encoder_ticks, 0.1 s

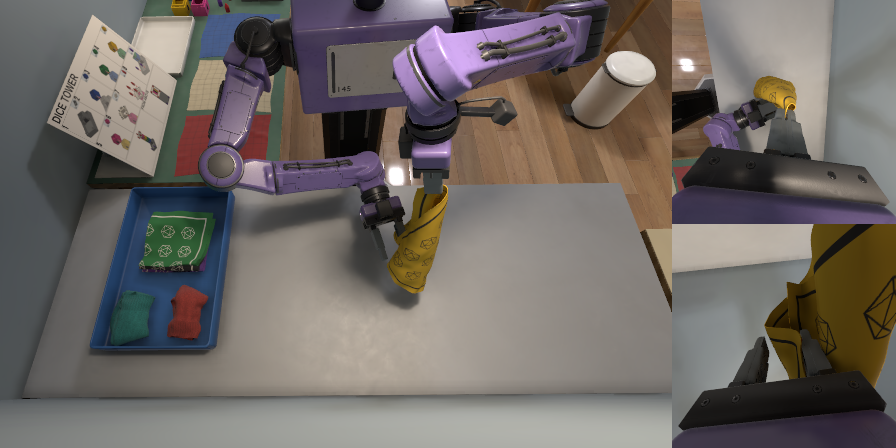R joints 73 26 74 119 -45 100 -110, 510 20 980, 96 21 -21, -21 98 0, 46. L joints 126 13 87 74 53 143 78, 498 48 1257, 15 21 -97, 95 -29 9, 2. Torso joints 779. Base. Camera 783 -132 1757, -42 3 -91, 9 100 -1
2876,2344,2893,3401,1531,3189,797,46,3483,2196,3034,2893,2648,3676,2932,2,779,0,0,2048

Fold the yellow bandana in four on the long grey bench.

2876,2339,2894,3399,1531,3193,795,39,3483,2196,3034,2893,2648,3676,2932,0,779,0,0,2048
